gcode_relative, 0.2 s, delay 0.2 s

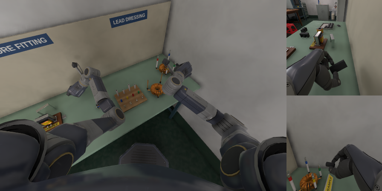R 597 -183 1006, 80 4 -60, 34 -85 40, 4, tips 16 33 124, 16 60 126, 6 44 68, -10 42 61, -21 41 54. L 474 507 853, 29 52 -80, 85 -52 -3, 13, tips 17 -26 106, 18 -65 108, 6 -44 68, -10 -42 60, -21 -40 55. Base. Head 4 57. Camera 103 5 1424, 54 4 -84, 7 -100 0

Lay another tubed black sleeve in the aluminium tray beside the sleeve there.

T1 G91 G1 X-3.5 Y23.8 Z1.9 A-2.1 B-0.1 C5.0 S0.0
T2 G91 G1 X3.9 Y-18.3 Z10.9 A1.8 B-0.2 C-8.0 S10.1
